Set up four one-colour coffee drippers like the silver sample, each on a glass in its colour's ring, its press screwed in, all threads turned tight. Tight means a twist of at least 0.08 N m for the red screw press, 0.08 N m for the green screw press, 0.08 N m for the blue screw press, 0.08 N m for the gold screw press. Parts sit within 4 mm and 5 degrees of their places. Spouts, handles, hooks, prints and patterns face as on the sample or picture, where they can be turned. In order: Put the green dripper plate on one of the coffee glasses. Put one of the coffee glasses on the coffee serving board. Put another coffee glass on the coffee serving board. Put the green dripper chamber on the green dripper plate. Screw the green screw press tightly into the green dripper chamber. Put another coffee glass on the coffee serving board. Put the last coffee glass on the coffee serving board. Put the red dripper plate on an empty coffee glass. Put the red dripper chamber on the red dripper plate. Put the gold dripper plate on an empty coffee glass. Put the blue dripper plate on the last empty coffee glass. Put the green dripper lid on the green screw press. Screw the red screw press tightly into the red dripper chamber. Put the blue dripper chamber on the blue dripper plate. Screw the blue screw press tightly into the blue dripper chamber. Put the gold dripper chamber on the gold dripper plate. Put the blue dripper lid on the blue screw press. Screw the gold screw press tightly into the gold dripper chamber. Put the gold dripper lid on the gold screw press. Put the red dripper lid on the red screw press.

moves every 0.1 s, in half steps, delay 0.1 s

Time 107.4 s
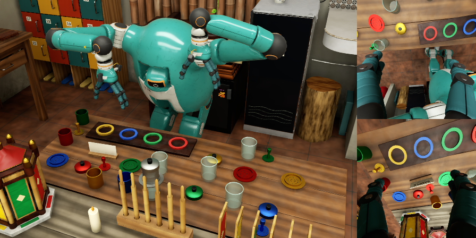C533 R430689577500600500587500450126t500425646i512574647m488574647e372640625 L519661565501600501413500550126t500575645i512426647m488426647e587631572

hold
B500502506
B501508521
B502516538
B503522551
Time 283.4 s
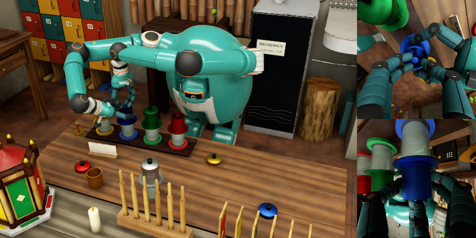C533 R443709584563553556433500574048t500467645i512533646m488531646e392655622 L443698584500600500427500432012t500515644i512485646m488486646e508636549

L502500499501402502500t500502501i500499501
L502500499501438502500t500502501i500499501m500498501
L500500500502478499500t500502501
hold
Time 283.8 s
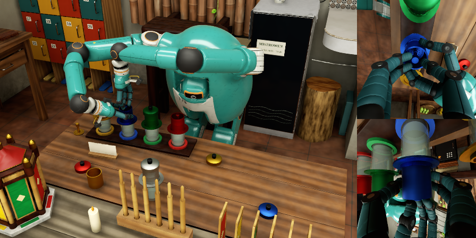C533 R443709584563553556433500574048t500467645i512533646m488531646e392655622 L443698584499600500475500403016t500517645i512483647m488484647e509633549

Lm500499500
L500502500t500496500i500505500m500504500
L502504499t500495500m500505500
L502506499t500495500i500506500m500505500
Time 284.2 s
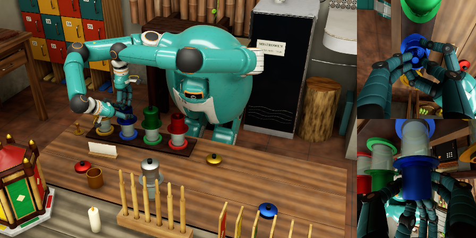C533 R443709584563553556433500574048t500467645i512533646m488531646e392655622 L443698584500600500475500403014t500516646i512485647m488485647e509633549

L500508500t500495500i500506500m500505500
L500508500t500499500i500501500m500505500
Lt500490496i500508497m500508497
L500506500500504500500t500479489i500516492m500515493
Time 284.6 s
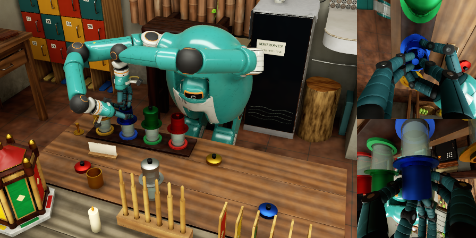C533 R443709584563553556433500574048t500467645i512533646m488531646e392655622 L443699584500600500475500403007t500513646i512489647m488489647e509634549

L499504498500522500500t500471482i500522488m500521488
L498502501500546500500t500473484i500521489m500519490
L498502501498572501500t500475486i500520490m500517491
L497502503498594501500t500477488i500519492m500516493
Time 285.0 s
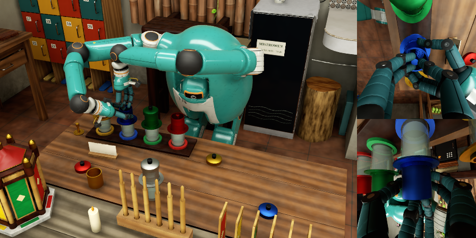C533 R443709584563553556433500574048t500467645i512533646m488531646e392655622 L443699584500600500453500412002t500510644i512490646m488492645e509635549

L497502503497602500500t500475485i500521490m500518491
L498502504499604498500t500474484i500522489
L500502503500604500500m500519491
L500502503500604500500
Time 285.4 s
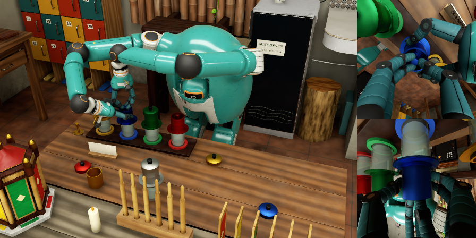C533 R443709584563553556433500574048t500467645i512533646m488531646e392655622 L443699585500600500405500469002t500510644i512490646m488492646e508638549

L500502503498604501500
L501502504498604501500
L501502504498606501500
L501502502500606500500
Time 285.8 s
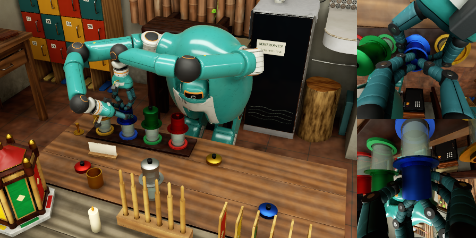C533 R443709584563553556433500574048t500467645i512533646m488531646e392655622 L443700585500600500411500545002t500510644i512490646m488492646e507641548

L501502502500604500500
L501502502498604501500
L504502502498604501500
L503502500500600500500
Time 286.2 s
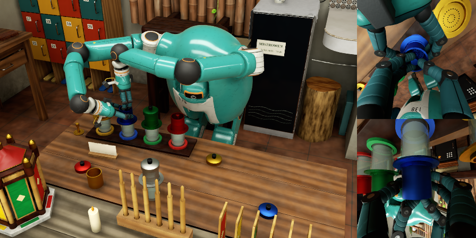C533 R443709584563553556433500574048t500467645i512533646m488531646e392655622 L443700586500600499469500595002t500510644i512490646m488492646e507643548

L503502500500576500500
L500502500500550500500
L500502500500540500500
L500502500500538500500
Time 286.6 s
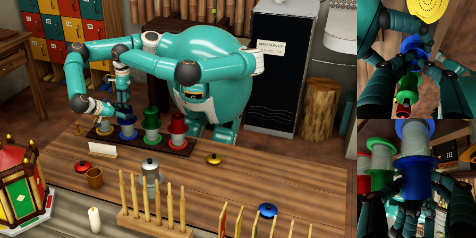C533 R443709584563553556433500574048t500467645i512533646m488531646e392655622 L444700586500600500520500598002t500510644i512490646m488492646e507645547

L500502500500536500500
L500502500500536500500
L500502500502536499500
L500502500502536499500
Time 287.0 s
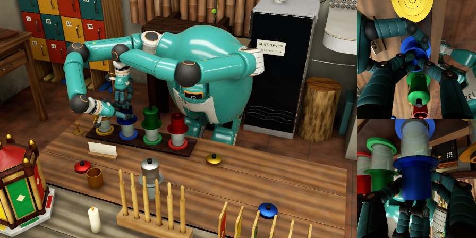C533 R443709584563553556433500575048t500467645i512533646m488531646e392655622 L444700585500600499546501589002t500510644i512490646m488492645e507645547

L500502500500528500500
L500502500501518502500t500474485i500524488m500517491
L500500500501512502500
L500500500500512500500
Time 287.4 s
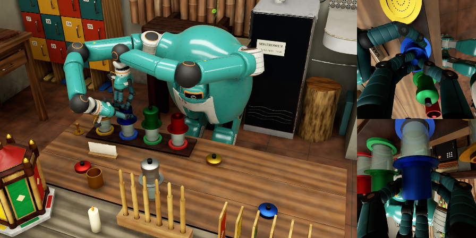C533 R443709584563553556433500575048t500467645i512533646m488531646e392655622 L444700585499600500562501579001t500510644i512489646m488493645e508646547

L500502500500512500500
L500500500502512499500i500523489m500518490
L500500500502512499500
L500502500500512500500
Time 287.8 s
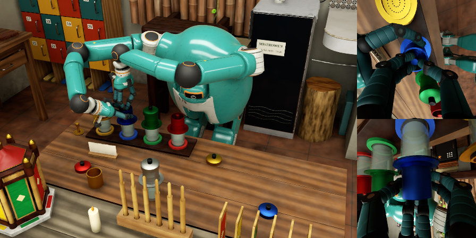C533 R443709584563553556433500575048t500467645i512533646m488531646e392655622 L444700585500600500569500573001t500510644i512489646m488493645e508646546

L500502500500512500500
L500500500500514500500
L500500500500514500500
L500500500500512500500
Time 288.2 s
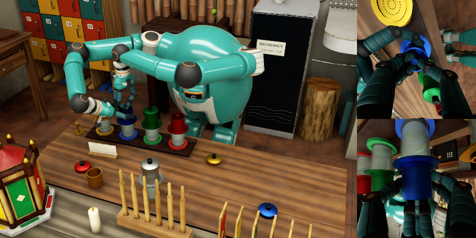C533 R443709584563553556434500575048t500467645i512533646m488531646e392655622 L444700585499600500575501566001t500509644i512489646m488493645e508646546

L500500500500512500500
L500500500502514499500
R500500500500500500500 L500500500500496500500
hold
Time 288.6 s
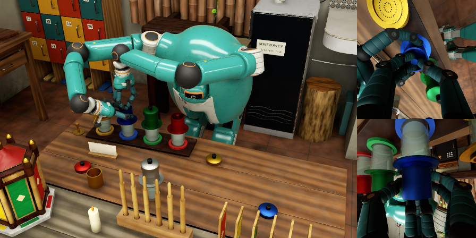C533 R443709584563553556434500575048t500467645i512533646m488531646e392655622 L444700585500600500580500560001t500509644i512489647m488494645e508646546

hold
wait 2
Rt500516496i500486497m500485496 L500500500502500499500t500477487i500521490m500516492
R500498500t500502500i500499500m500498500 Lt500488493i500512494m500507496
Rt500499500i500501500m500501500 L500500500502500499500t500502500i500499499m500495500
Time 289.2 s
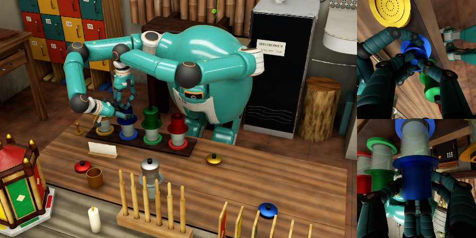C533 R443709584563553556434500575048t500467645i512533646m488531646e392655622 L444700585499600500577501564001t500509644i512489647m488493645e508646546

R500498500t500498500i500503500m500502500 L500498500t500508501i500494500m500490501
R500498500t500497500i500503500m500503500 L500496500t500509502i500494500m500489502
Rt500493500i500507500m500507500 L500492500t500509502m500489502
Rt500488500i500510500m500512500 L500486500t500504501i500498500m500496501
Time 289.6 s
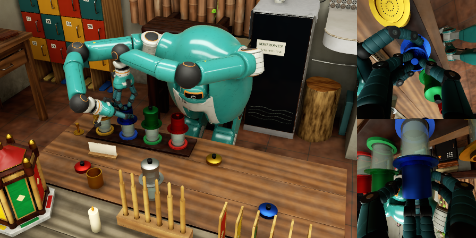C533 R443709584563553556434500575054t500464645i512536646m488534646e392655622 L444699585500600500577500564013t500515645i512484646m488486646e508646546

Rt500490500 L500482500t500501500
Rt500494500 L500488500t500499500i500501500m500501500
hold
Lm500501500
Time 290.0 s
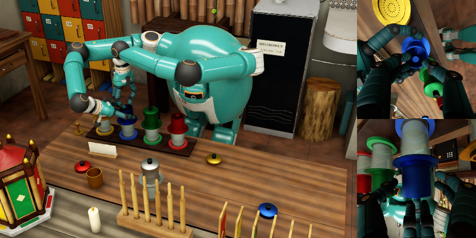C533 R443709584563553556434500575075t500453645i512545647m488545646e392655622 L444696585500600500577500564020t500519646i512482646m488482647e508644547

hold
R499498498 L500496500t500504500i500496500m500496500
R490490491495500504500 L503482497500494500500t500510500i500490500m500490500
R480482483492502509500 L509466490500486500500m500491500
R470472470489504515500 L528460474500478500500
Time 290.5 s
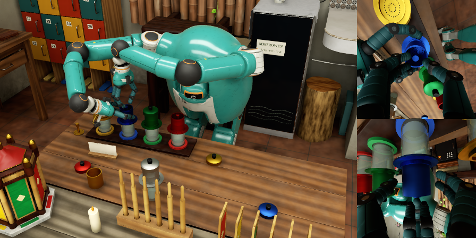C533 R442708583563555556434500575076t500453645i512545646m488546646e392654622 L444695585500600500576500565026t500522646i512480646m488479647e508644546

R463468458484504518500 L548462458502470499500
R464474439481504521500 L562464443502466499500
R472486422481504521500 L572466433499466498500
R480496413482504523500 L576476429499468498500
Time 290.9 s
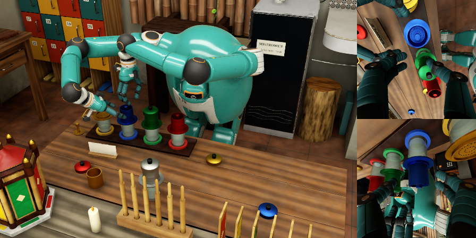C533 R434702574556568547436500577076t500453645i512545646m488546646e393649620 L454686577500600501561500579038t500528646i512473646m488473647e517639538

R483502410482504523500 L579488429500468500500
R484506409482504523500e534488443 L579506429502466499500
R485510411482504523500e536488444 L575522430502466499500
R485514411482504523500e539494447 L573536431499466498500
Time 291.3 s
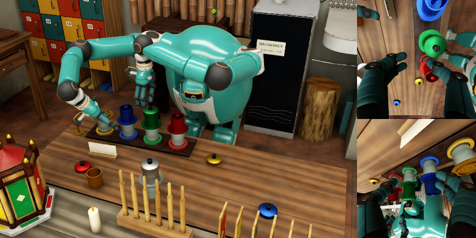C533 R429703554545582536438500579076t500453645i512545646m488546646e399647608 L471683561500600500539500592038t500528646i512473646m488473647e535639525

R485518411482504523500 L572544433499468498500
R485522413482504523500 L570552437500468500500
R485526413482506523500 L567558439502466499500
R485528413481506524500 L564560439500466500500
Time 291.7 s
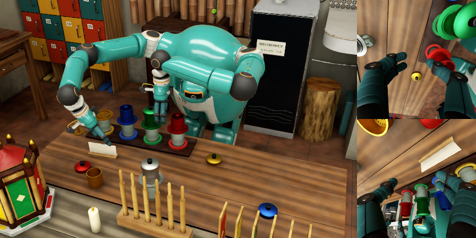C533 R426707534531592524440500580076t500453645i512545646m488546646e409647596 L487693547500600500515500599038t500528646i512473646m488473647e554644517

R485530416481504524500 L562562443500468500500e580522490
R487530425484504524500 L557558447499468498500
R490532435484504524500 L550550453499466498500
R494534455484504524500 L539540465500466500500
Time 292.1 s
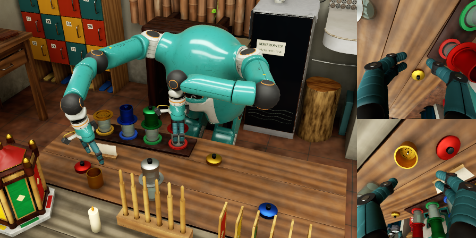C533 R422713516515598511443500582076t500453645i512545646m488546646e420650585 L500706534500600500490500599038t500528646i512473646m488473647e572650515

R496532477485504523500 L526528475500470500500
R498518491489504515500 L515514487500482500500
R499506498 L505504496
hold
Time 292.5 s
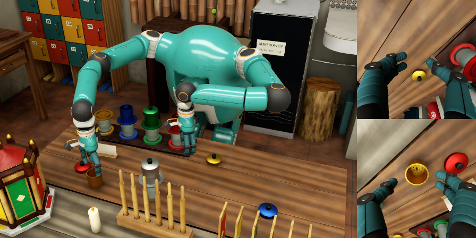C533 R421719510500600500446500584076t500453645i512545646m488546646e421651584 L507712529500600500469500595038t500528646i512473646m488473647e580653515

hold
R500512500t500505500i500496500m500496500e502500499
R500524500502500499500i500495500m500495500e505508496
R500534500t500505500i500495500m500495500e505516496
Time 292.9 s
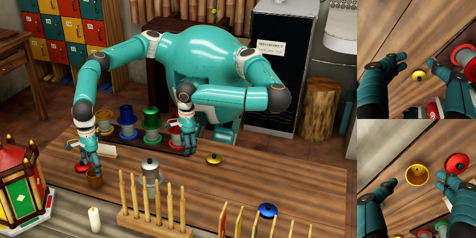C533 R421720510500600500446500584075t500454645i512545646m488545646e421651584 L507712529500600500469500595038t500528646i512473646m488473647e580653515

R500538500t500505500i500495500m500495500
R500532500t500505500i500495500m500495500
R502524499t500505500i500495500m500495500 L500502500
R500510500t500505500i500495500m500495500
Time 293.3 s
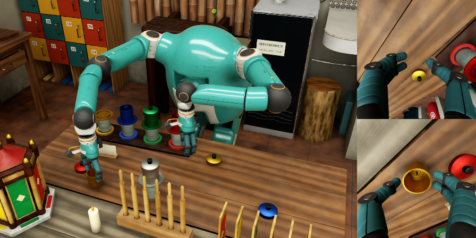C533 R421727510500600500446500584062t500460645i512539646m488539646e422655584 L506712529500600500469500595038t500528646i512473646m488473647e580653515

Rt500505500i500495500m500495500
Rt500505500i500495500m500495500
Rt500505500i500495500m500495500
Rt500499500i500501500m500495500
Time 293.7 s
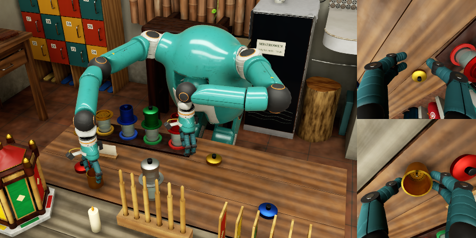C533 R421728510500600500446500584051t500466645i512534647m488533647e422656584 L506712529500600500469500595038t500528646i512473646m488473647e580653515

Rt500504499i500497499m500497499
Rt500510498i500493499m500494499
Rt500515497i500489498m500491498
hold
Rt500514497i500489498m500490498
hold
R500498500 L502500499500498500500
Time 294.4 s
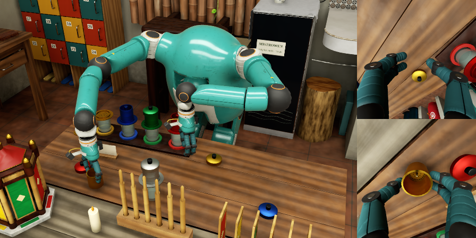C533 R421729510500600500446500584049t500467645i512533646m488532646e422656584 L506712529500600500469500595038t500528646i512473646m488473647e580653515

R500482500500498500500 L514498488500494500500
R501462504500496500500 L528494477499490498500
R500442518500494500500 L544492466499484498500
R499432537500492500500 L557492455500478500500
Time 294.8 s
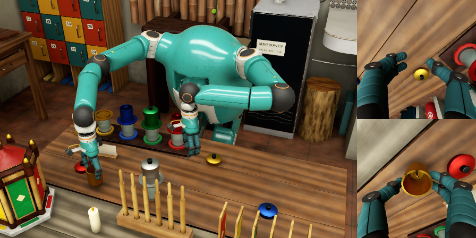C533 R421723511500600500444500583049t500467645i512533646m488532646e421654584 L510712525501600500464500593038t500528646i512473646m488473647e583652515

R497428559500492500500 L566490445500474500500
R497428578500492500500e439438571 L574488439500474500500
R493434589502492499500e440442581 L578490438500476500500
R496442595502492499500e448452585 L580492436500476500500
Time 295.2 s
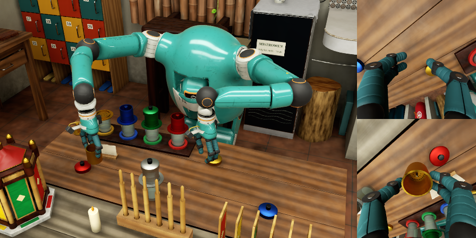C533 R420708524500600500439500579049t500467645i512533646m488532646e410642596 L525709513500600500447500585038t500528646i512473646m488473647e597650519

R495456600502492499500 L578496435500474500500
R495470606502490499500 L578498438499474498500e551484530
R493474607500490500500 L577498436499476498500
R494480609502492499500 L577502436500476500500
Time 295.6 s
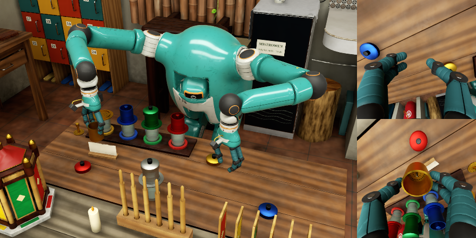C533 R419698546500600499434500575049t500467645i512533646m488532646e399633616 L543708499500600500432500573038t500528646i512473646m488473647e611647525

R496486610502492499500 L578512438500476500500
R494488609502492499500 L577520439497474500500
R493494610503492500500 L574532441499474498500
R494502609503492500500 L568542444499476498500
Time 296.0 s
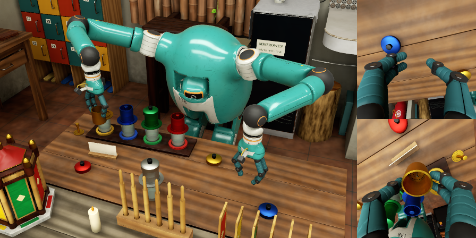C533 R418695570500600499429501571049t500467645i512533646m488532646e392632638 L559712485500600500419500559038t500528646i512473646m488473647e618646530

R495510598502492499500 L560546450500476500500
R495512585502492499500 L551544458500476500500
R497516565502492499500 L535540471499476498500
R497518544500492500500 L520536483497476500500
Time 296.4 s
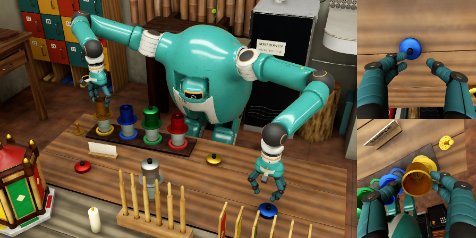C533 R417697591500600500425500566049t500467645i512533646m488532646e391633660 L572721475500600501410500543038t500528646i512473646m488473647e619649530

R499514521 L509520492497484500500
R501504507503498500500 L503506497
R500500500 L500500500500500500500
hold
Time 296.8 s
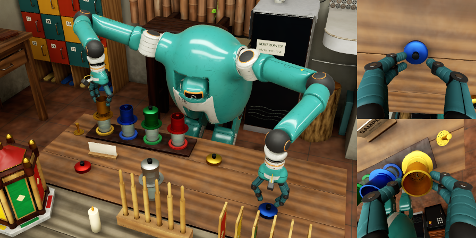C533 R417699595500600500423500564049t500467645i512533646m488532646e392634666 L574725474501600499406501534038t500528646i512473646m488473647e620651530

R499502498 Lt500495500i500504500m500505500
R495508497 L497506500t500494500i500505500
R492514494 L497514500501500502500t500494500m500505500
R493514495 L499522498t500494500i500505500m500506500
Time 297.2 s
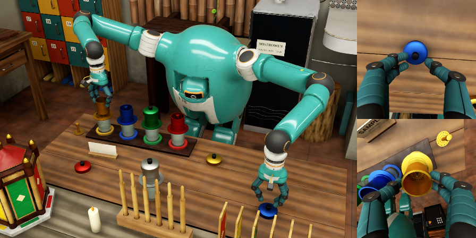C533 R416701594500600501423500564049t500467645i512533646m488532646e392635665 L573726474500600500406500535030t500524646i512477646m488477647e619651530

R497512497497500500500 L499524498t500494500i500504500m500505500
R500510500 L500520500t500494500i500505500m500506500
R500510500 L501514502t500494500i500505500m500506500
R500510500 Lt500494500i500505500m500506500
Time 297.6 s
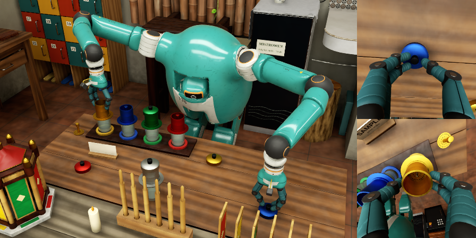C533 R415703594500600500423501564049t500467645i512533646m488532646e392635665 L573730474500600500406500535017t500517646i512482646m488483647e619653529

R500508500 Lt500494500i500505500m500506500
Lt500494500i500505500m500506500
L500500500t500498499i500501500m500502499
Lt500494497i500504498m500505498
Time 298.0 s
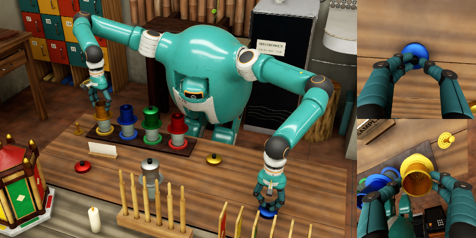C533 R415704594500600499423501564049t500467645i512533646m488532646e392635665 L573731474500600500406500535009t500512647i512485647m488488648e619653529

Lt500489495i500507497m500508496
Rt500510498i500492499m500492499 Lt500486494i500510496m500510496
R500500500t500504500i500497500m500497500 Lt500487494m500510496
R500498500t500499500i500501500m500501500 Li500510496m500510496
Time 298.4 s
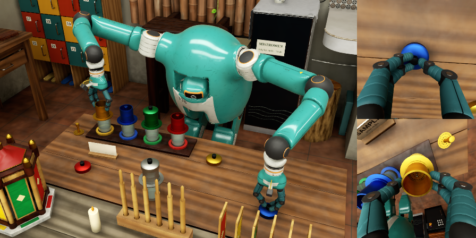C533 R415704594500600499423501564049t500467645i512533646m488532646e392635665 L573731474500600500406500535006t500511645i512486646m488488647e619653529

R500498500t500498500i500502500m500502500
R500498500t500497500i500503500m500503500
Rt500496500i500504500m500504500
R500498500t500489500i500511500m500511500
Ri500509500
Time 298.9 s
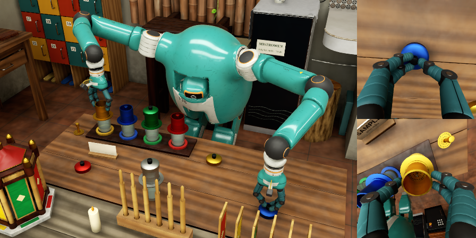C533 R415704594500600499423501564058t500462646i512537647m488536647e392635665 L573731474500600500406500535006t500511645i512486646m488488647e619653529

hold
hold
R500492500t500498500i500503500m500503500 L500484500e499488498
R500482500500498500500t500498500 L500464500
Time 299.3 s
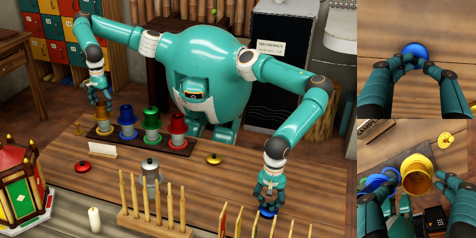C533 R415704594500600500423501564074t500454646i512545647m488545647e392635665 L573731474500600500406500535006t500511645i512486646m488488647e619653529

R500472500500494500500 L500444500
R500464500500492500500 L500432500
R500462500500492500500 L499424498
R498464501501494502500 L500428500
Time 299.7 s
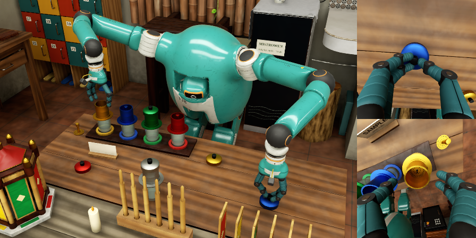C533 R415697594500600499420501560078t500452646i512547647m488547647e392634666 L573718474500600500406500535006t500511645i512486646m488488647e620649531

R500470500501494502500 L500440500
R500478500500494500500 L502458499
R500488500500496500500 L502478499
hold
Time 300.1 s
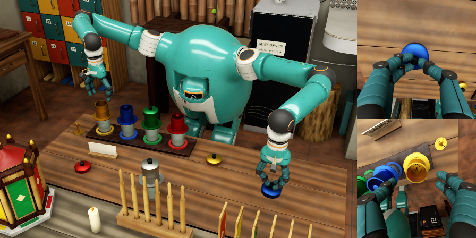C533 R415691594500600499418500557078t500452646i512547647m488547647e392633666 L573706473500600500406500535006t500511645i512486646m488488647e620645532

hold
hold
R500500500 B500499500
B501495500
L498500501 B501488500
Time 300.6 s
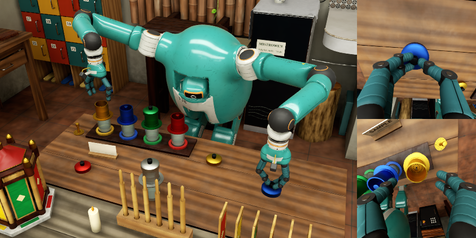C533 R415691594500600500418500557078t500452646i512547647m488547647e392633666 L573706473500600500406500535006t500511645i512486646m488488647e620645532

B502482500
B503477500
L498498501 B503473500
B503469500
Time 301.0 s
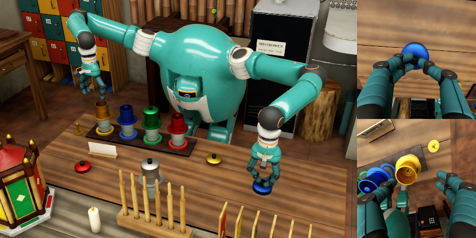C533 R407691597500600500418500557078t500452646i512547647m488547647e386633668 L565706477500600500406500535006t500511645i512486646m488488647e613645534

B504467500
B504465500
B504465500
B504466500
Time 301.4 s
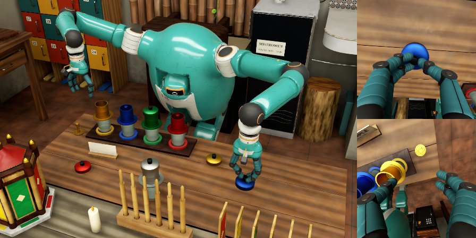C533 R393691602500600500418500557078t500452646i512547647m488547647e372633674 L551706482500600500406500535006t500511645i512486646m488488647e600645539

B504467500
B503470500
B503474500
B503478500
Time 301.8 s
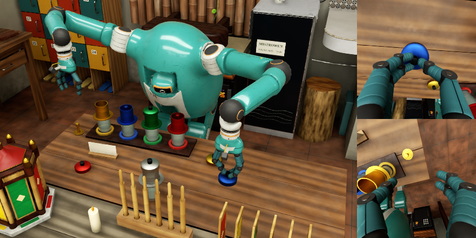C533 R380691608500600500418500557078t500452646i512547647m488547647e359633679 L538706487500600500406500535006t500511645i512486646m488488647e586645545

B502483500
B501489500
hold
hold
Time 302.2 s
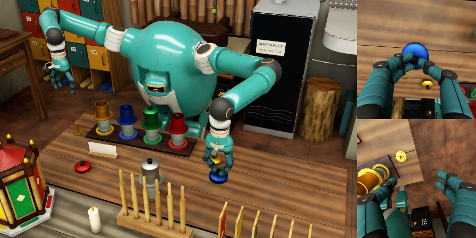C533 R374691610500600500418500557078t500452646i512547647m488547647e351633682 L532706490500600500406500535006t500511645i512486646m488488647e579645548

hold
hold
Li500511496
hold
